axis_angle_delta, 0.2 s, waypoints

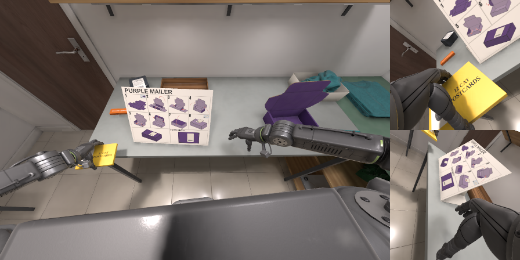R 374 -240 113, -1 1 -100, 71 71 0, 81, tips 13 -10 103, 18 89 104, 3 90 106, -11 90 102, -23 86 87. L 380 407 102, 0 0 -100, -100 -3 0, 81, tips 13 16 100, 17 -99 99, 3 -98 100, -11 -97 98, -24 -91 84. Base. Head -6 57. Camera 121 -5 661, 54 -5 -84, -10 -100 0

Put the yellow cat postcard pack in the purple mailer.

right position: 0.0 0.1 0.0; rotation: 0.26 0.55 0.80 0.4; thumb: 0.0 0.0 0.0; index: 0.0 0.0 0.0; middle: 0.0 0.0 0.0; ring: 0.0 0.0 0.0; little: 0.0 0.0 0.0
left position: 0.0 0.1 0.0; rotation: -0.27 -0.11 0.96 0.5; thumb: -0.1 -1.4 0.4; index: -0.1 0.7 0.3; middle: 0.0 0.2 0.0; ring: 0.0 0.5 0.2; little: 0.0 0.0 0.0
base: -0.1 -3.2 0.0
head: 0.2 -0.2
